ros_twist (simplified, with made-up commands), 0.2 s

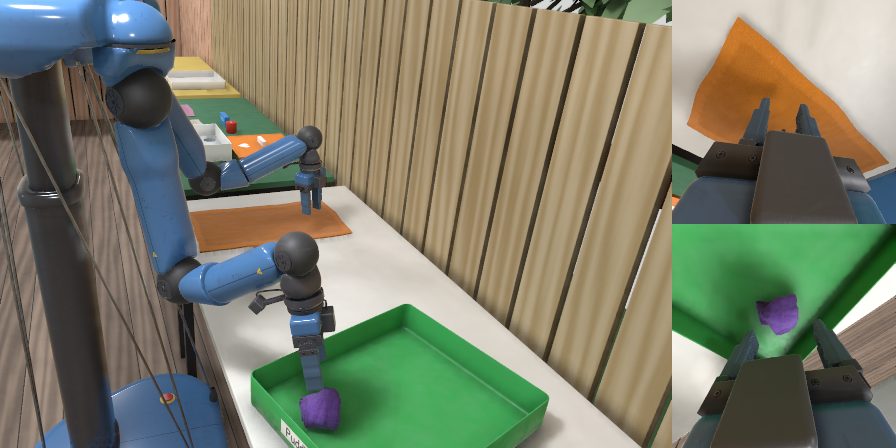R 341 -534 901, 15 -18 -97, -36 -93 12, 80. L 554 216 871, 8 0 -100, -82 -56 -6, 40. Base. Camera 86 -1263 1557, 32 85 -43, 95 -32 7

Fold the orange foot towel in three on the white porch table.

right_twist: {linear: {x: 0.031, y: 0.058, z: 0.003}, angular: {x: -0.04, y: 0.01, z: 0.17}}
right_gripper: {position: 0.040}
left_twist: {linear: {x: 0.012, y: 0.000, z: -0.001}, angular: {x: 0.00, y: 0.00, z: -0.09}}
left_gripper: {position: 0.040}
cmd_vel: {linear: {x: 0.000, y: 0.000}, angular: {z: 0.00}}
